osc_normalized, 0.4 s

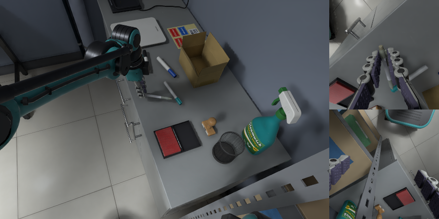R 379 -205 222, 0 0 -100, 0 100 0, 116. L 769 138 47, 6 -15 -99, 95 30 1, 14. Camera 354 -93 697, 50 16 -85, 41 -91 7

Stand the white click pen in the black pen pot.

[-0.003, -0.001, 0.001, 0.000, 0.000, 0.000, -1.00, -0.212, -0.241, 0.187, 0.072, 0.043, 0.440, 0.84]
